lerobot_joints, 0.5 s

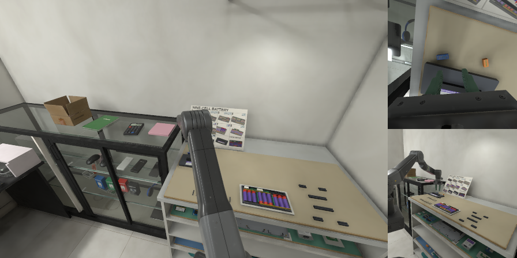R joints -35 65 41 0 74 5, 675 348 923, 0 0 -100, 50 -87 0, 41. Torso joints 486. Base. Camera -83 37 1552, 80 33 -50, 38 -93 0
{"j1.pos": -34.8, "j2.pos": 64.8, "j3.pos": 40.8, "j4.pos": -0.1, "j5.pos": 74.3, "j6.pos": 4.8, "grip.pos": 37, "t1.pos": 485.6, "forward.pos": 0.0, "left.pos": 0.0, "turn_left.pos": 0.0}

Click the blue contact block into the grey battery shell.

{"j1.pos": -36.4, "j2.pos": 70.8, "j3.pos": 31.0, "j4.pos": -0.1, "j5.pos": 78.3, "j6.pos": 4.8, "grip.pos": 37, "t1.pos": 485.6, "forward.pos": -0.1, "left.pos": 0.1, "turn_left.pos": 0.0}
